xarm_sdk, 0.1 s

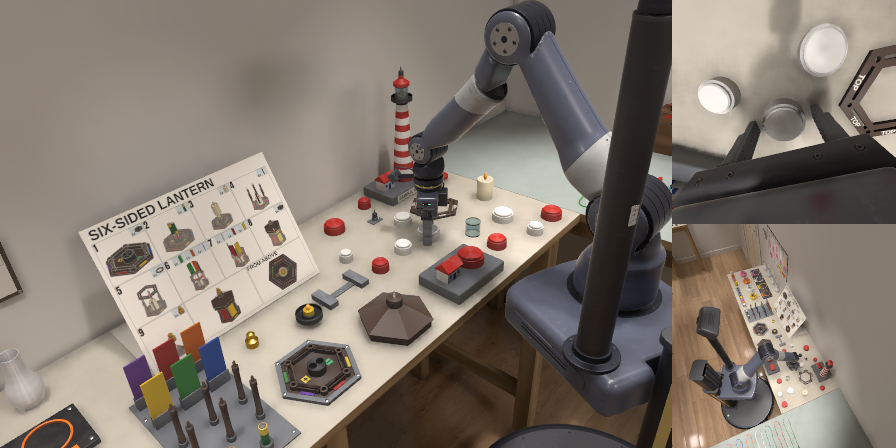R 464 180 16, -1 0 -100, 86 -50 -1, 75. Base. Camera -595 733 772, 82 -25 -52, -34 -94 -8
arm.set_servo_cartesian([463.6, 179.6, 16.4, -179.5, 0.2, 59.7])
arm.set_gripper_position(581)
base.move(0.0, 0.0, 0.0)

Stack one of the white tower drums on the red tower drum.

arm.set_servo_cartesian([463.2, 179.7, 16.6, -179.6, 0.2, 59.7])
arm.set_gripper_position(363)
base.move(0.0, -0.1, 0.0)
